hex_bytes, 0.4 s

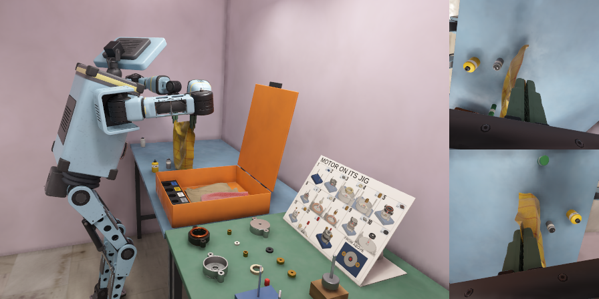R -157 362 1671, -5 100 8, -85 0 -53, 2. L -281 383 1872, 5 100 -8, 85 0 52, 3. Base. Camera 642, 1 28 96, 100 -5 0

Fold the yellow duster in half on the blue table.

8256DF931800800800FFF82492196B800800800F5C800800800
